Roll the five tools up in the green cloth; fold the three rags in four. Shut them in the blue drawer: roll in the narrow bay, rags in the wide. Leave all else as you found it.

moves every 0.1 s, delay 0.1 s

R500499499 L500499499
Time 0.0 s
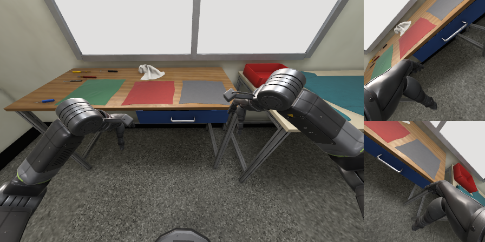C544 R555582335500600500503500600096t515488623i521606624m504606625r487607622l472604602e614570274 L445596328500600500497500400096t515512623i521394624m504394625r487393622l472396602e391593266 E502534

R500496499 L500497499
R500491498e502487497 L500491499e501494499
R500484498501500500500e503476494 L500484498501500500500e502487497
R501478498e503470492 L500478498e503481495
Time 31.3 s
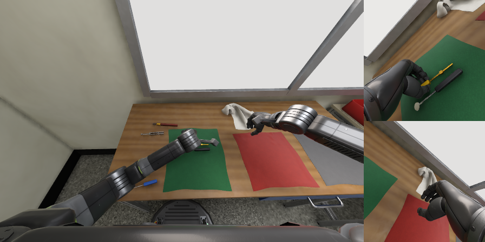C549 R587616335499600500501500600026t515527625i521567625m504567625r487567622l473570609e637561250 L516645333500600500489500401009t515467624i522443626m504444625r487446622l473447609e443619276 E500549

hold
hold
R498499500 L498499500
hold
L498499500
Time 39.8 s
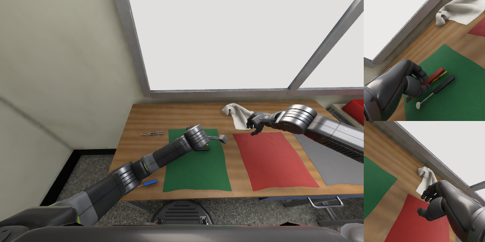C549 R586616335499600500501500600026t515527625i521567625m504567625r487567622l473570609e636561250 L522637330500600500490500400009t515466624i521440626m504442625r487445622l472445609e449617279 E500549

L499507500
hold
hold
hold
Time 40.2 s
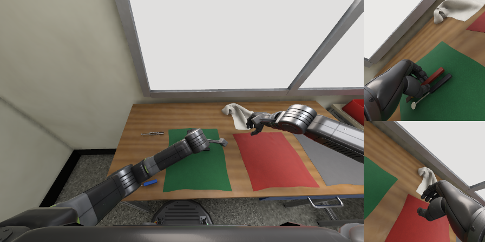C549 R586616335499600500501500600026t515527625i521567625m504567625r487567622l473570609e637561250 L522641330500600500490500401009t515466624i521440626m504442625r487445622l472445609e449618278 E500549

L498503499500501500500
L497506499501502501500
L498505499
hold
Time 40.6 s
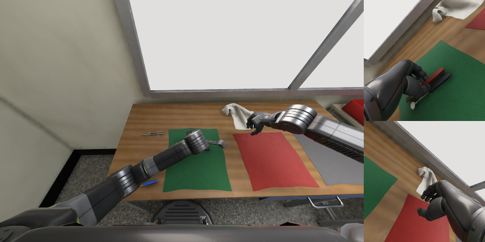C549 R586616335499600500501500600026t515527625i521567625m504567625r487567622l473570609e637561250 L522642330499600500488500401009t515466624i521440626m504442625r487445622l472445609e448619277 E500549

hold
hold
Lt499493498i500505498m500502499r500501500
Lt500501500i500501500m500501500r500501500
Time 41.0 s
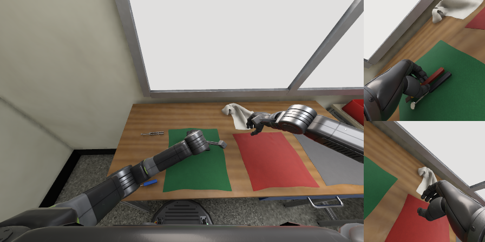C549 R586616335499600500501500600026t515527625i521567625m504567625r487567622l473570609e637561250 L522642330499600500488500401009t515466624i521440626m504442625r487445622l472445609e448619277 E500549

Li500499500m500499500r500499500l500499500
Lt500501500i500498500m500498500r500498500l500498500
Lt500502500i500497500m500497500r500497500l500497500
Lt500503500i500497500m500497500r500497500l500496500
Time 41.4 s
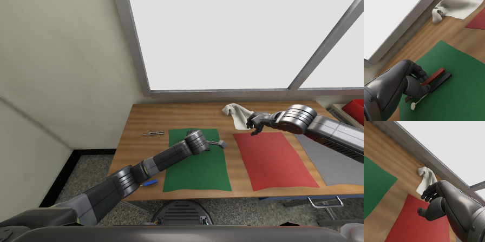C549 R586616335499600500501500600026t515527625i521567625m504567625r487567622l473570609e637561250 L522642330499600500488500401013t515467624i521438626m504441625r487444622l472443609e448619277 E500549

Lt500507500i500495500m500494500r500491499l500493500
Lt500508500r501491499l499490500
Lt500507500m500496500l500492500
Lt500505500i500500499l501495500
